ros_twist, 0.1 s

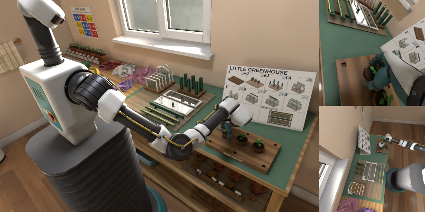R 490 -438 812, -1 1 -100, 73 68 0, 62, tips 14 8 124, 21 85 126, 4 85 126, -12 82 122, -28 87 109. Base. Camera -242 -730 1555, 58 58 -58, 64 -76 -13

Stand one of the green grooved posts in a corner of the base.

twist: {linear: {x: 0.000, y: 0.000, z: 0.000}, angular: {x: 0.00, y: 0.00, z: 0.00}}
gripper: {position: 0.063}
thumb: {thumb_x: 0.000, thumb_y: 0.000, thumb_z: 0.000}
index: {index_x: 0.000, index_y: 0.000, index_z: 0.000}
middle: {middle_x: 0.000, middle_y: 0.000, middle_z: 0.000}
ring: {ring_x: 0.000, ring_y: 0.000, ring_z: 0.000}
little: {little_x: 0.000, little_y: 0.000, little_z: 0.000}
cmd_vel: {linear: {x: 0.000, y: 0.000}, angular: {z: 0.00}}
